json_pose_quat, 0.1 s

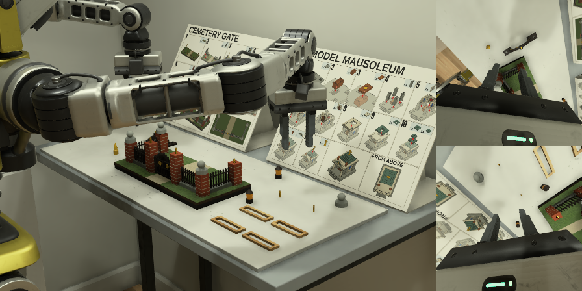R 546 -278 127, 0 1 -100, -90 44 0, 42. L 442 166 149, 0 0 -100, 75 -66 0, 42. Base. Camera -445 -1271 618, 58 74 -33, 78 -63 -3
{"right": {"position": [0.546, -0.278, 0.127], "rotation": [0.001, -0.527, 0.850, 0.003], "gripper": 0.042}, "left": {"position": [0.442, 0.166, 0.149], "rotation": [0.002, -0.911, -0.412, 0.000], "gripper": 0.042}, "base": [0.000, 0.000, 0.000]}

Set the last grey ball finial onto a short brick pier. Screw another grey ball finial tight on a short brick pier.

{"right": {"position": [0.554, -0.313, 0.118], "rotation": [0.001, -0.627, 0.779, 0.003]}, "left": {"position": [0.448, 0.147, 0.147], "rotation": [0.002, -0.833, -0.553, 0.000]}}
